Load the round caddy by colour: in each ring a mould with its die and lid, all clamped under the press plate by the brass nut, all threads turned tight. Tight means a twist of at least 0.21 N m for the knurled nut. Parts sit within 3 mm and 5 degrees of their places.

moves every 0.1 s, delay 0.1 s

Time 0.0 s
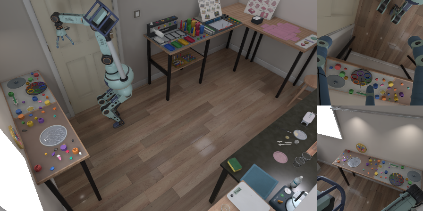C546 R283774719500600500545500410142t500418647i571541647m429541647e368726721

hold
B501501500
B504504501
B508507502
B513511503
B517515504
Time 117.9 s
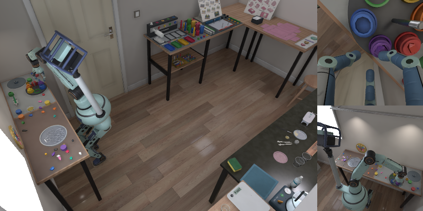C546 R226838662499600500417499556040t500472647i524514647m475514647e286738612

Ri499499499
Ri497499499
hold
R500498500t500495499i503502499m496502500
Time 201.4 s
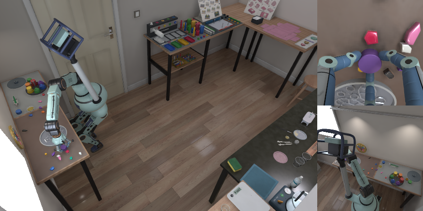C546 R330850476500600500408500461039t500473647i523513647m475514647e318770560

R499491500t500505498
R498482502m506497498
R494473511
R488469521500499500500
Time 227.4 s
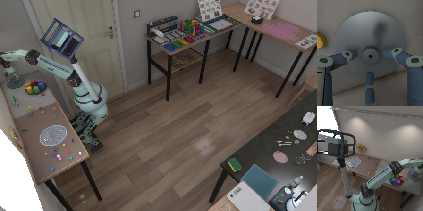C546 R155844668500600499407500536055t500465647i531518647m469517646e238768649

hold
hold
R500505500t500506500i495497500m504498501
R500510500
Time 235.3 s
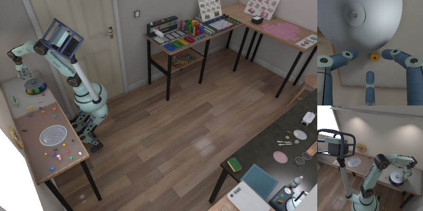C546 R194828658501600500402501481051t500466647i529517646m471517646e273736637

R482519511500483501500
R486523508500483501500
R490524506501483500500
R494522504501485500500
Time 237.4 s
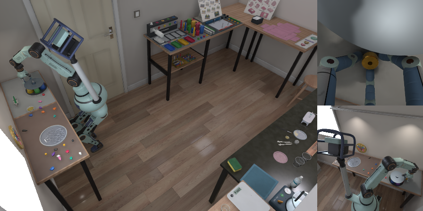C546 R184852664500600500422500438034t500476646i523513646m478513646e257747642

Rt500500501i497498500m504497500
Rt500499500i496498500m504497500
Rt500503499i499499500m502499499
Rt500508497i494497497m507496496
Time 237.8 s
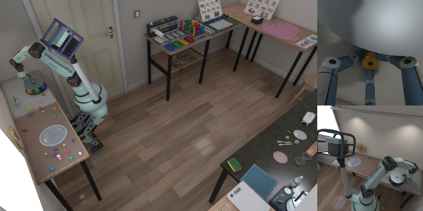C546 R184852664500600500422500438030t500477647i521512647m481511647e257747642

R500499500t500512496i488494495m512493494
R500491500t500511495i486493493m514492493
R501481500500499500500t500507497i491495496m509495496
R503471499500498500500
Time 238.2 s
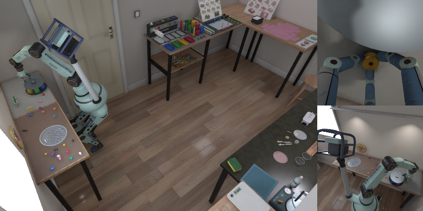C546 R184849664500600500422500437027t500480646i520512646m481511646e257747642

R503465498500496500500i491494496m510494495
R504470497500491500500t500508497i489494495m512494495
R504479497500485500500t500510496i487493494m513493494
R504484497500482500500m514493494
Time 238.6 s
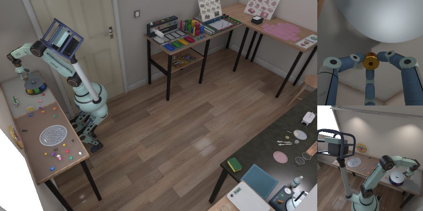C546 R186837663500600500429500430027t500480646i520511646m482511646e263742641

R506486497500482500500
R507486496500482500500
R508487495500482500500
R509488494500482499500
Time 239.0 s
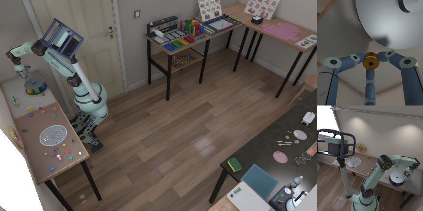C546 R189830662500600500451500413027t500480646i520512646m482511646e267740640

R511489493500482499500
R511491493500482500500
R512492493500483500500
R512494492500483500500
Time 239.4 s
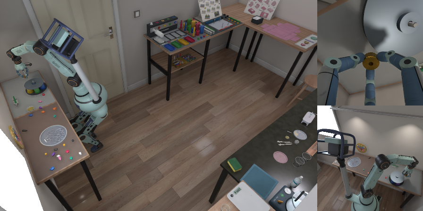C546 R193826659500600500476500403027t500480646i520512646m482511646e272737638

R513495492500482500500
R513496491500482500500
R513497491500482500500
R514497491500482500500
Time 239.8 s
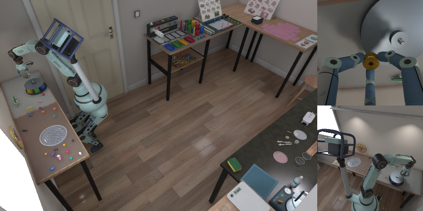C546 R199824655500600500503500400027t500480646i520512646m482511646e278734636

R516497490500484499500i486494494
R522497487500490499500
R526497484
R523500486
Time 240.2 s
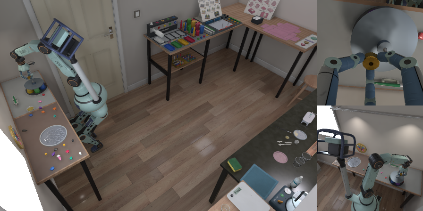C546 R207823650500600500522500403027t500480646i520512646m482511646e285731633

R515503490
R507504495
R502503498m514494493
hold
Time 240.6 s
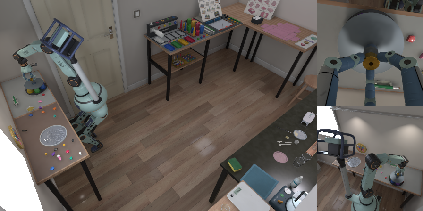C546 R213824646500600500522500402027t500480646i520512646m482511646e292729632

R500500500
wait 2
R500500500
R500502501
R500504501
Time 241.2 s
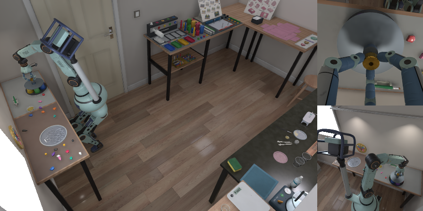C546 R213825646500600500522500402027t500480646i520512646m482511646e291729632

R500504500
R500505500
R500505500
R500505500
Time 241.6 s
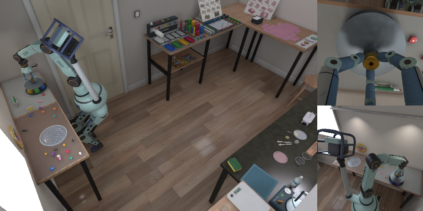C546 R213827646501600500522500402027t500480646i520512646m482511646e291729632

R500505500
R500505500
R500505500
R500504500m515495494
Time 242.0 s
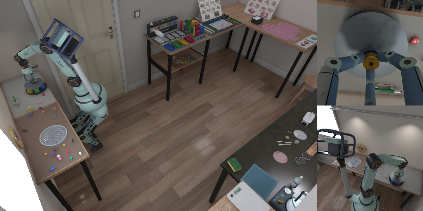C546 R213829646501600500522500402027t500481646i520512646m482511646e290729632

hold
hold
R501501500500507500500t500511495i484492492m517493492
R501501500500517500500i483492492
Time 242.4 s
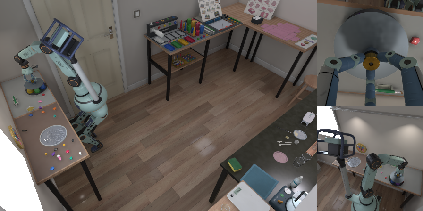C546 R213829646500600500521500402027t500481646i520512646m482512646e289730632

R501502500500527500500
R500501500500534500500
R500501500500542500500
R500502500500550500500
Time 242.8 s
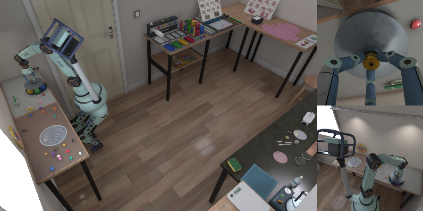C546 R213829646500600500478500402027t500481646i520512646m482512646e290729632

R500501500500552500500
R500501500500552500500
R499501500500553500500i483494492m516492492
R499501500500552500500
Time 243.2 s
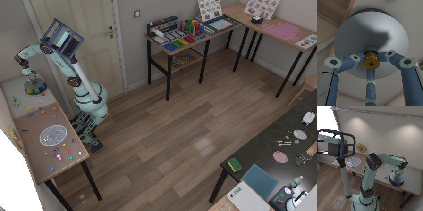C546 R213830646500600500416500446027t500481646i520512646m483512646e290729632

R499501500500553500500
R499501500500553500500
R498501500500552501500
R498501501500553501500
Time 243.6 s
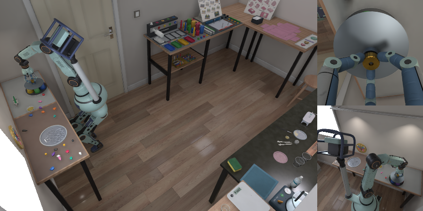C546 R213830646501600500402501521027t500480646i520512646m483511646e290729632

R498501501500552500500
R498501501500552500500
R498501501500553500500
R499501502500552500500
